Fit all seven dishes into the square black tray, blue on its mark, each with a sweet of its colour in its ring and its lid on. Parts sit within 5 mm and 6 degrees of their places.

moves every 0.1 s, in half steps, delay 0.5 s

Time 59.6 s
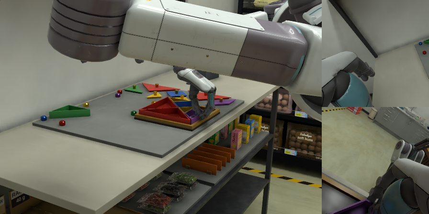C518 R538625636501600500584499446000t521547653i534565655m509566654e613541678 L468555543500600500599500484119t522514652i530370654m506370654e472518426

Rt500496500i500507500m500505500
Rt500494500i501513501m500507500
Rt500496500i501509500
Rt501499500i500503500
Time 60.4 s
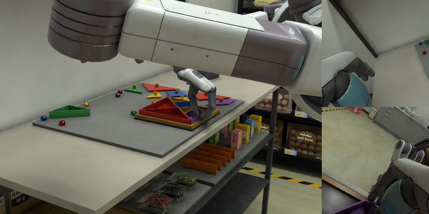C518 R538625636501600500584499446015t521540653i534577655m509574654e613541678 L468555543500600500599500484119t522514652i530370654m506370654e472518426

R413458515500534500500
R394480520500540500500
R386494523500542500500e418460498
R384500522500542500500
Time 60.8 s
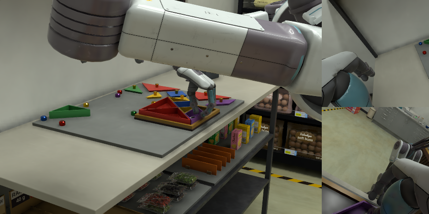C518 R536619636501600500582500442014t522540653i534575655m509575654e614541678 L468555543500600500599500484119t522514652i530370654m506370654e472518426

R381502522499544502500
R378502522500544503500
R384502522500542503500
R384500522500542503500
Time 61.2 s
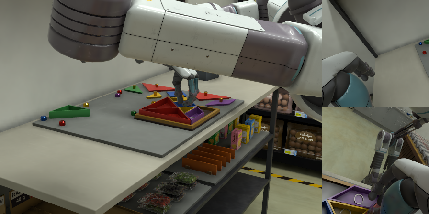C518 R517614640501600501565500424014t522540653i534575655m509575654e600531677 L468555543500600500599500484119t522514652i530370654m506370654e472518426

R386502523500542503500
R386500523502540504500
R386502523502540504500
R384500522500542503500
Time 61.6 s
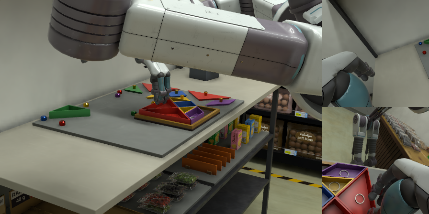C518 R494614645502600500539499408014t522540653i534575655m509575654e582525675 L468555543500600500599500484119t522514652i530370654m506370654e472518426

R384502522502542501500
R384502522502542501500
R386504523503542503500
R386508523502542504500
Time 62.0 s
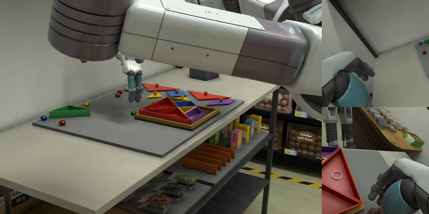C518 R471614649501600500512500401014t522540653i534575655m509575654e566523670 L468555543500600500599500484119t522514652i530370654m506370654e472518426

R390516521502542504500
R392526521502540501500e433544461
R408534519502536501500e442550466
R427538514502528501500
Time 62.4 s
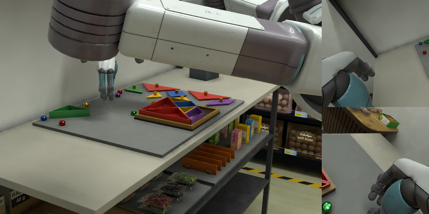C518 R448614654501600500483500401014t522540653i534575655m509575654e550524663 L468555543500600500599500484119t522514652i530370654m506370654e472518426

R454528511503520503500
R479514506
hold
hold
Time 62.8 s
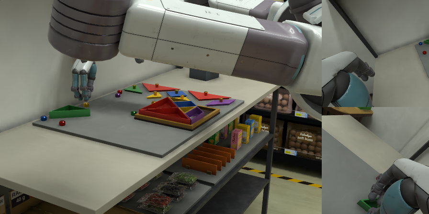C518 R427618658502600500457500410014t522540653i534575655m509575654e535532656 L468555543500600500599500484119t522514652i530370654m506370654e472518426

hold
hold
hold
R500502500
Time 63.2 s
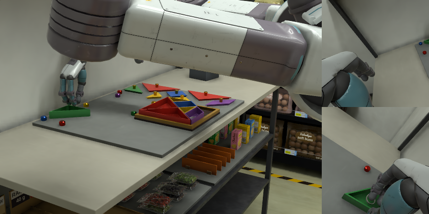C518 R420621659501600501450501414014t522540653i534575655m509575654e531535653 L468555543500600500599500484119t522514652i530370654m506370654e472518426

hold
R500502500
hold
hold
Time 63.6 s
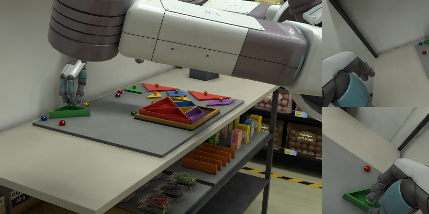C518 R420622659500600501450501414014t522540653i534575655m509575654e532535653 L468555543500600500599500484119t522514652i530370654m506370654e472518426

R500508500
R500514500
R502522501
R500522500
R500524500
R500520500
R500512500
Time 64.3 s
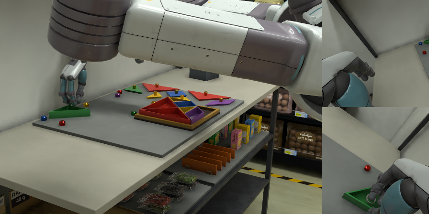C518 R421623659500600501450501414014t522540653i534575655m509575654e531536653 L468555543500600500599500484119t522514652i530370654m506370654e472518426

hold
hold
hold
hold
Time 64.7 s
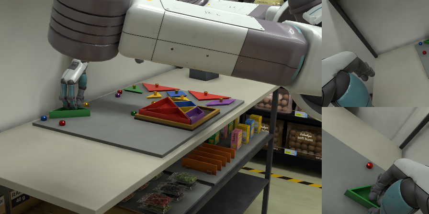C518 R421627659500600501450501414014t522540653i534575655m509575654e531539652 L468555543500600500599500484119t522514652i530370654m506370654e472518426

Ri500498500m500498500
Rt500503501i500495500m500495500
Ri500494500
Rt500504500i500494500m500495500
Rt500506500i500494500m500495500
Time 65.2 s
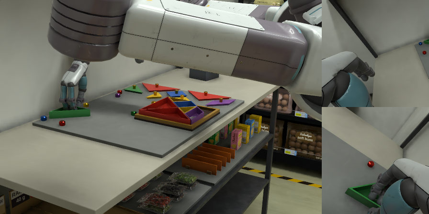C518 R421628659500600501450501414014t522540653i534575655m509575654e531539652 L468555543500600500599500484119t522514652i530370654m506370654e472518426

Rt500506500i500495500m500495500
R500496500t500505500
R502478501t500505498i499496498m500498498
R504452501499502502500t501512495i498493497m500495497
R521426500499512502500t502520492i497490496m499491495
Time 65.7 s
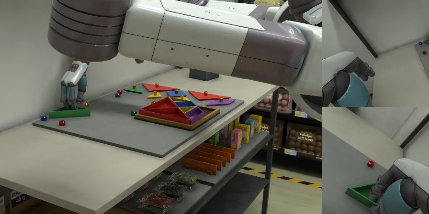C518 R421628659500600501450501414004t522544653i534568655m509569655e531539652 L468555543500600500599500484119t522514652i530370654m506370654e472518426

R548418499499524502500t502520492i497490496
R581432501499534502500t502520493i497489496m499490495
R607458502497538500500
R621484500496540502500
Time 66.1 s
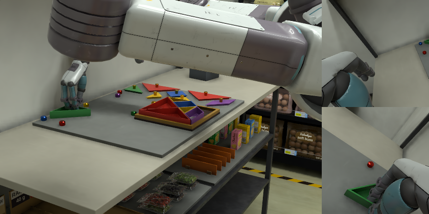C518 R421625659500600501450501414000t522546654i534566655m509567655e532536653 L468555543500600500599500484119t522514652i530370654m506370654e472518426

R622496499496540502500e663478555
R622502499496540502500e663504547
R620500498496540502500e663538540
R616502497497538500500e661562530
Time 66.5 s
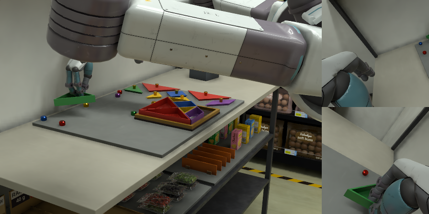C518 R431611659499600501435500424000t521548653i533565655m509566654e555523666 L468555543500600500599500484119t522514652i530370654m506370654e472518426

R609500498499536502500
R602500498499534502500
R598502499499532502500
R598502499499534502500e628626480
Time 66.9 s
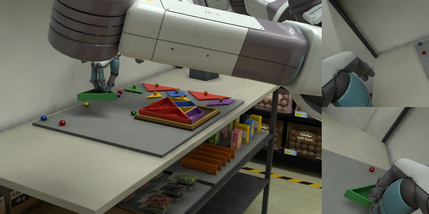C518 R456610659498600500416498445000t521548653i533565655m509566654e589524676 L468555543500600500599500484119t522514652i530370654m506370654e472518426

R608500503500536500500e626616466
R620500505500540500500e628610452
R622498502500540500500e627608440
R622502502500540500500e622598431
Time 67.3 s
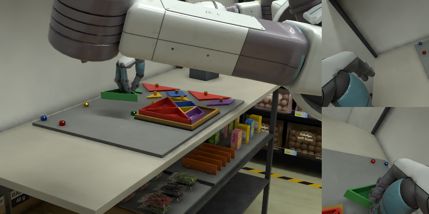C518 R477610658496600499406496468000t521548653i533565655m509566654e619545677 L468555543500600500599500484119t522514652i530370654m506370654e472518426

R622502502500540500500e615582424
R622502502500540500500e611572416
R621504500500540500500e605562411
R619506499500540500500e600554404
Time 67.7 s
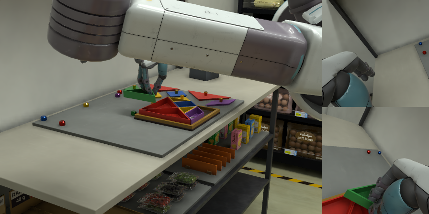C518 R499610658494600500400494493000t521548653i533565655m509566654e645569667 L468555543500600500599500484119t522514652i530370654m506370654e472518426

R616518499500538500500
R605524500501536498500
R584530500500530497500
R557526501500522497500
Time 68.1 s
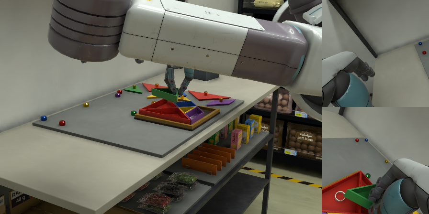C518 R523610658492600502402492520000t521548653i533565655m509566654e668585650 L468555543500600500599500484119t522514652i530370654m506370654e472518426

R530518502
hold
hold
hold
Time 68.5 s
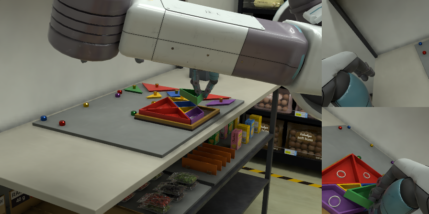C518 R546613657491600505411490545000t521548653i533565655m509566654e684595630 L468555543500600500599500484119t522514652i530370654m506370654e472518426

R502508501499502504500
R502516501499504510500
R503522500
R500520500
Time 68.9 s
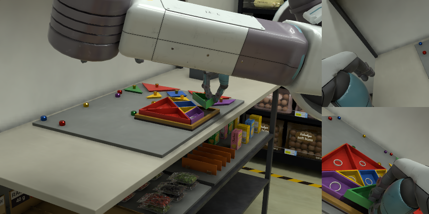C518 R551616657493600505415491551000t521548653i533565655m509566654e687596626 L468555543500600500599500484119t522514652i530370654m506370654e472518426

R497522500
R496520502
R497518500
R498514499499502502500
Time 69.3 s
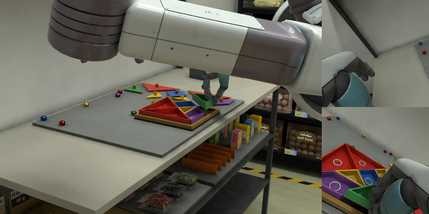C518 R551618658489599505416488553000t521548653i533565655m509566654e689599621 L468555543500600500599500484119t522514652i530370654m506370654e472518426

R498512499
R500512500
R500510500
R500506500
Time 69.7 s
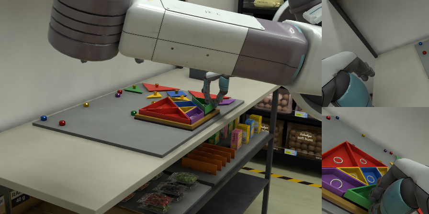C518 R551622658489599505416488553000t521548653i533565655m509566654e689600620 L468555543500600500599500484119t522514652i530370654m506370654e472518426

hold
hold
Rt502510497i499495498m499495498
Rt500499500i500499500m500499500
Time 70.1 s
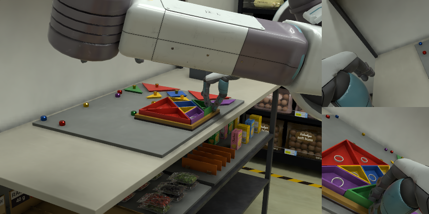C518 R551625658488599505416487554000t521548653i533565655m509566654e689601619 L468555543500600500599500484119t522514652i530370654m506370654e472518426

Ri500501500m500501500
Rt500499500
Rt500499500i499501499m500501499
Rt500498500
Rt500494500i500505499m500505499
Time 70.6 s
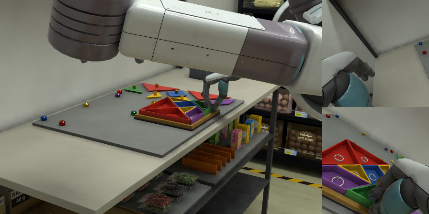C518 R551625658488599505416487553000t521547653i534566655m509567655e689601619 L468555543500600500599500484119t522514652i530370654m506370654e472518426

R500504500t500490501i500510500m500508500
Rt500489501i500508500
Rt500489501i500503500m500502500
R500488503t500498500
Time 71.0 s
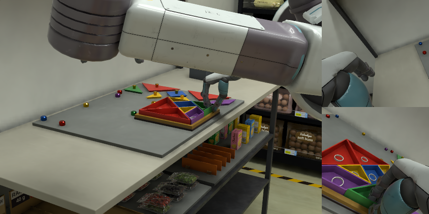C518 R551625658488599505416487554001t521547653i533568655m509569654e688601619 L468555543500600500599500484119t522514652i530370654m506370654e472518426

R497466510t500503500m500499500
R487446512t500505500
R474438512e472474558
R461450506
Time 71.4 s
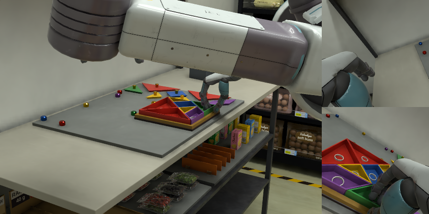C518 R551625658488599505416488554019t521537653i533576655m509576654e689601618 L468555543500600500599500484119t522514652i530370654m506370654e472518426

R453478499
R460498497
R479504497
hold
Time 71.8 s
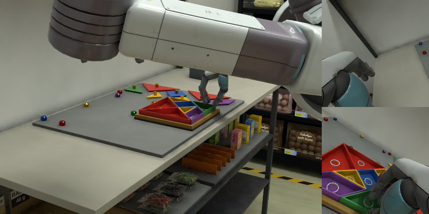C518 R548616660488599505416487554015t521540653i533576654m509575654e686598625 L468555543500600500599500484119t522514652i530370654m506370654e472518426

hold
hold
hold
Rt500498501i501502501m500499500
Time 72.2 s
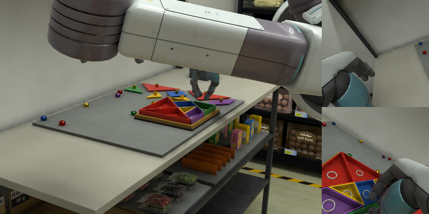C518 R541614660488599505416488554014t521541653i533576654m509575654e679597634 L468555543500600500599500484119t522514652i530370654m506370654e472518426

Rt499487503i499516504m499493495
Rt500469503i498532503m498478471
Rt500457500i490540499m499481453
Rt501461496i491535495m500492453
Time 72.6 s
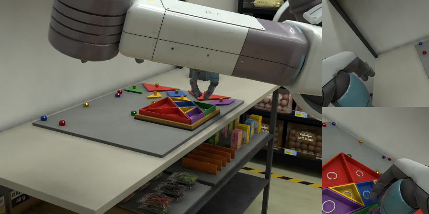C518 R541614660488599505416487554014t521541653i533576654m509575654e679597633 L468555543500600500599500484119t522514652i530370654m506370654e472518426

Rt501476495i493522495m501499473
Rt500489497i496510497
Rm501500495
hold
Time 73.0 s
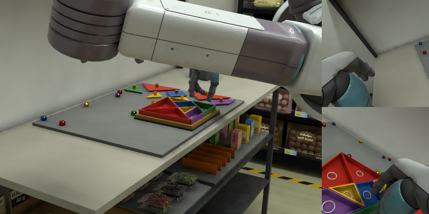C518 R541614660488599505416487554050t521511657i530608658m507554623e679597633 L468555543500600500599500484119t522514652i530370654m506370654e472518426

R492500501t500508501i499497501
R476502503t500512501i499495501m500500499
R457502508500500497500t500511501i500492501
R440502512t500509500i500491500
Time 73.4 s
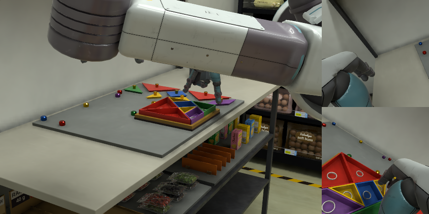C518 R541614660488599505416487554084t521486652i522629653m508554595e679597633 L468555543500600500599500484119t522514652i530370654m506370654e472518426

R425502514500500497500t500509500i500490500
R415502517t500511500i500490500
R410502516500500497500t500511500i500490500e417458576
R409502517500502497500t500511500i500490500e414450573
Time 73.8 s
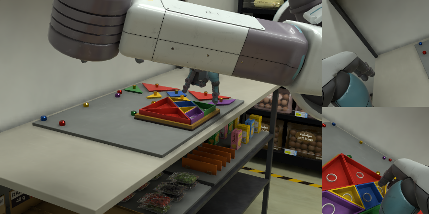C518 R537614660488599505416488554070t521497653i521622654m509554593e675596638 L468555543500600500599500484119t522514652i530370654m506370654e472518426

R409502517500502497500t500510500i500490500e412442569
R409502517t500510500i500490500
R409504514498500499500t500509500i500489500
R407504513498500499500t500509500i501489500
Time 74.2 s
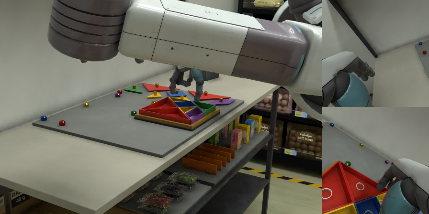C518 R521615664491599504416490554051t521510653i521609654m509554593e660590652 L468555543500600500599500484119t522514652i530370654m506370654e472518426

R408502516498500499500t500509500i501489500e408400553
R406502515t500504500i501494500e404382547
R413502513498500499500t501503499i501495499m500500499e407370539
R425502514t500499500i500499500m500501500e409360527
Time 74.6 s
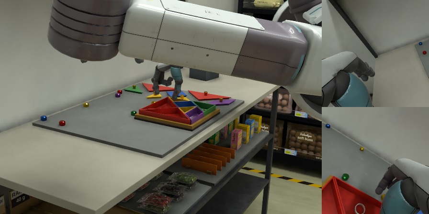C518 R502615667493600504417492555032t521522653i521596654m509554593e642578666 L468555543500600500599500484119t522514652i530370654m506370654e472518426

R432500515500502500500t500502500i500497500m500500501e409356514
R429504513498502499500t500503501i500498501m500500501e395362503
R419504512t500505499i500496499m500500499
R410504513498500499500t500501500i500500501m500500499
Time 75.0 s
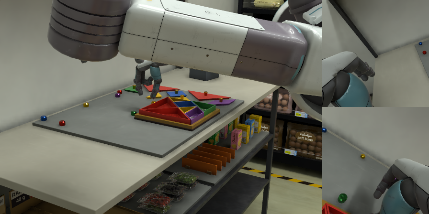C518 R484616670495600503416494555019t522530653i523586654m509554593e623555676 L468555543500600500599500484119t522514652i530370654m506370654e472518426

R409504517t500503499i500497499
R409504517498502499500t500509498i501491498m500500497
R410502516500502497500t499500500i500501500m500500501
R410504516i499504501
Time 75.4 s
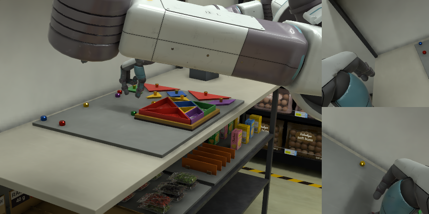C518 R472616673497600502417496556016t522532653i523583655m509554593e608532678 L468555543500600500599500484119t522514652i530370654m506370654e472518426

R409506517500500497500t500495501
R415512517
R422514515
R439518513500502500500
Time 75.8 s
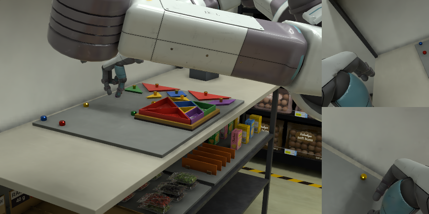C518 R451617677499600501417498556007t522538652i524578654m509554591e578512671 L468555543500600500599500484119t522514652i530370654m506370654e472518426

R453514512
R472508508
hold
hold
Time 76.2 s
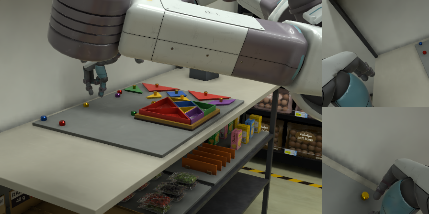C518 R434619680501600501417500556014t521534653i523583655m509554593e558510664 L468555543500600500599500484119t522514652i530370654m506370654e472518426

hold
R500500500
R498504499
R500512500
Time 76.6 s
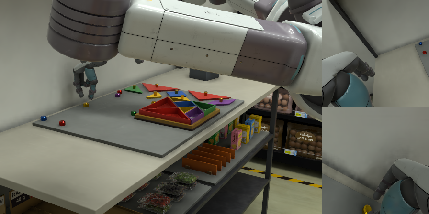C518 R427622682501600501418500557014t521534653i523583655m509554593e551512661 L468555543500600500599500484119t522514652i530370654m506370654e472518426

R500520500
R502528501
R500532500
R500532500
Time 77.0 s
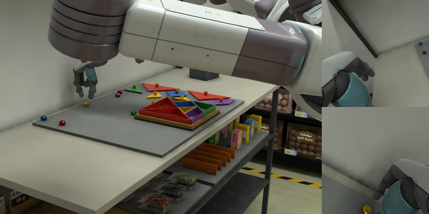C518 R427621682500600501418500557014t521534653i523583655m509554593e551512661 L468555543500600500599500484119t522514652i530370654m506370654e472518426

R500524500
hold
hold
R500500500
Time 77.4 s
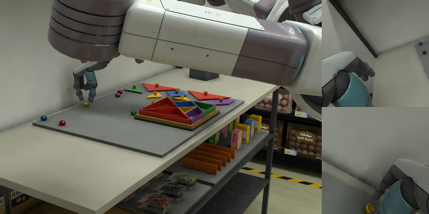C518 R428627681500600501418500557014t521534653i523583655m509554593e549514661 L468555543500600500599500484119t522514652i530370654m506370654e472518426

hold
hold
Rt500503500i501496500
Rt500504500
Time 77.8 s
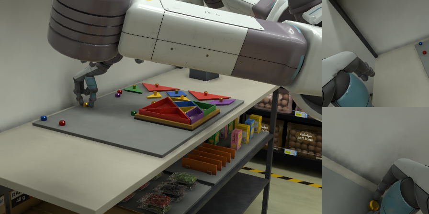C518 R427630681500600501418500557014t521534653i523583655m509554593e548515661 L468555543500600500599500484119t522514652i530370654m506370654e472518426

Rt500504500i501495500
Rt500503500
Rt500501500m500500499
Rt500501500i500498500m500500497
R502484501
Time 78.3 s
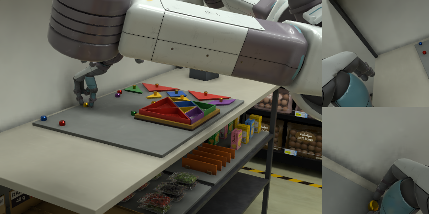C518 R427630681500600501418500557012t522535653i523581655m509554593e548515661 L468555543500600500599500484119t522514652i530370654m506370654e472518426

R506462500t500501500m500500497
R521438500500498500500t500502500i500498500
R544428498m500500498
R572436501498498499500i500498499
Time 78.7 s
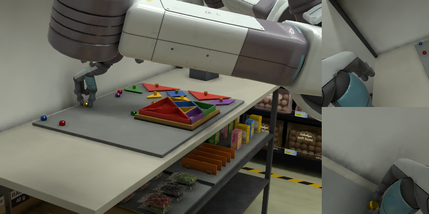C518 R427630681500600501418500557007t522538653i524578655m509554592e548515661 L468555543500600500599500484119t522514652i530370654m506370654e472518426

R597460504498498499500t500502499i500498499
R612484504t500502500
R616496502500496497500i500498500
R616500502e635552542
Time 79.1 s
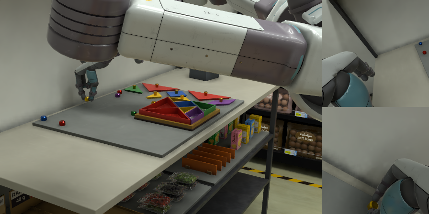C518 R431620681500600501417499556006t522539653i524576655m509554589e556511663 L468555543500600500599500484119t522514652i530370654m506370654e472518426

R615502501
R602504500498498499500
R584502500m500500501
R571502500498498499500
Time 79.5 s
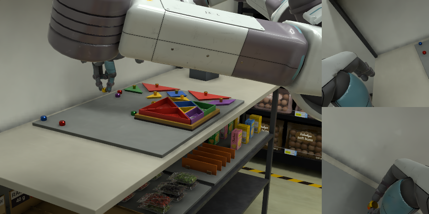C518 R452614682500600501417500555005t522539653i524575655m509554588e580511671 L468555543500600500599500484119t522514652i530370654m506370654e472518426

R567502499m500500502
R567504499500498497500i500499500e587646490
R570502502e579628481
R577502505500498497500m500500501e576612473
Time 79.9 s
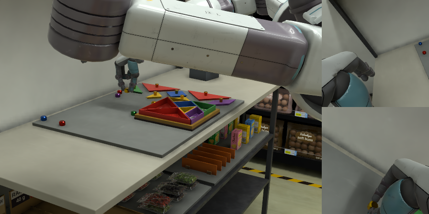C518 R472614682500600501416500554005t522539653i524575655m509554588e606528677 L468555543500600500599500484119t522514652i530370654m506370654e472518426

R591500504500498500500e586614461
R607506504
R612514504500498497500
R605520503500498497500
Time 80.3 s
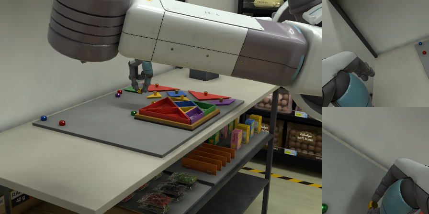C518 R486614681501600500415500553005t522539653i524575655m509554590e624556675 L468555543500600500599500484119t522514652i530370654m506370654e472518426

R585524502
R564524502m500500501
R533514502
R512506502
